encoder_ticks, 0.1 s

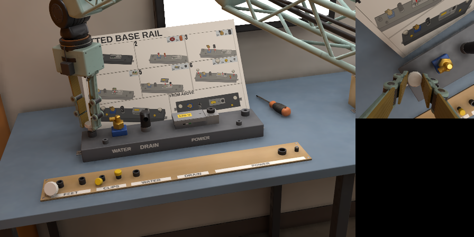R joints 50 67 45 0 68 -102, 710 -823 101, 0 0 -100, -78 63 0, 36. Torso joints 152. Base. Camera 604 395 677, -12 -89 -45, -98 17 -6
2622,2810,2559,2047,2824,893,36,152,0,0,2048

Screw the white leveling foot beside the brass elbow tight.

2622,2810,2559,2048,2824,1126,29,152,0,0,2048
